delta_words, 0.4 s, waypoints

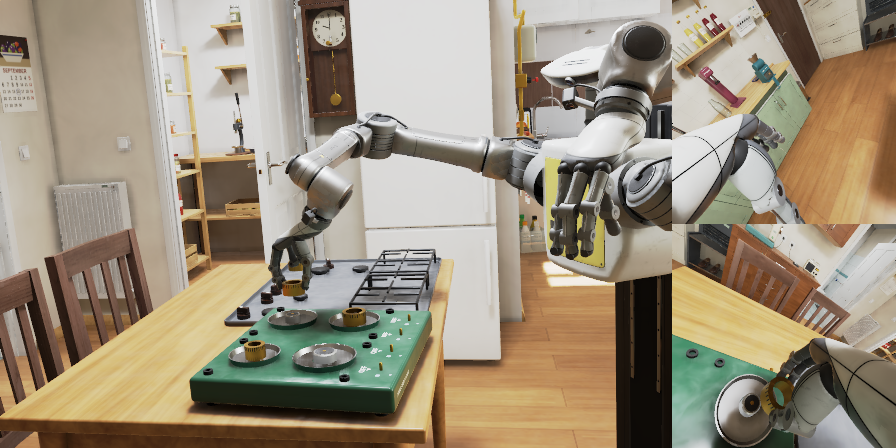R -124 396 1484, 0 100 -2, -84 1 54, 41, tips 14 22 134, 27 79 135, 7 79 136, -11 46 60. L 292 187 827, 0 100 0, 69 0 72, 104, tips 9 10 133, 25 -112 135, 6 -113 135, -11 -113 131. Base. Camera 539, -1 18 98, 100 8 0

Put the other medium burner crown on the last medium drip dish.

R left 6 down 29 near 26 tipaway 0 close 15t502532490i497483496m500483494r500500500 L right 0 tipaway 0 B500500500
